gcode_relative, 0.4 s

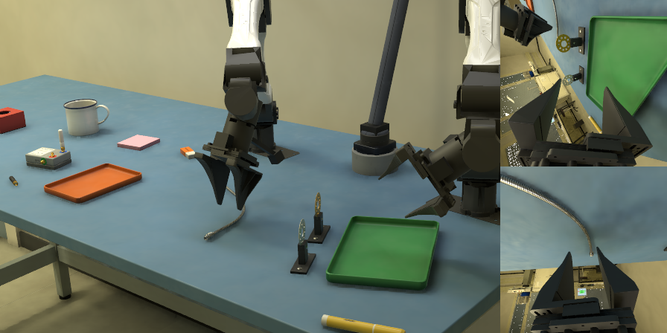R 397 -23 42, 53 8 -85, -23 97 -5, 44. L 290 289 102, 49 -64 -59, -15 61 -78, 75. Camera 1336 1107 634, -62 -71 -34, -74 67 -6

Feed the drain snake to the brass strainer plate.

T1 G91 G1 X5.6 Y8.4 Z-24.2 A-0.3 B0.1 C0.2 S44.0
T2 G91 G1 X0.0 Y0.1 Z0.0
